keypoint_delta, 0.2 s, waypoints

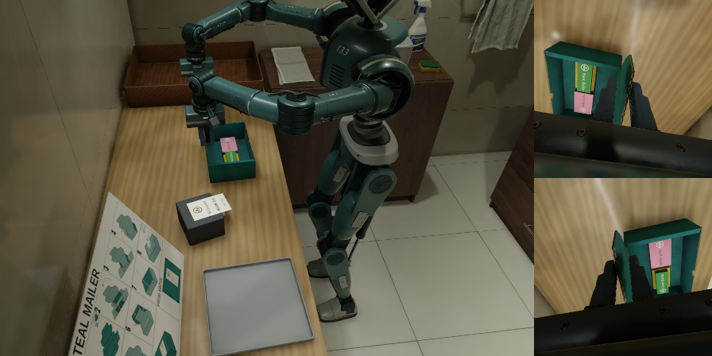R -228 789 1361, 1 100 -9, 98 0 20, 18. L -172 788 1077, -3 100 8, -98 -1 -19, 18. Base. Camera 986, 1 66 75, 100 -1 0

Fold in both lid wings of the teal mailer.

R500499500507500501493500499 L500500500506499501494499499 B500500500
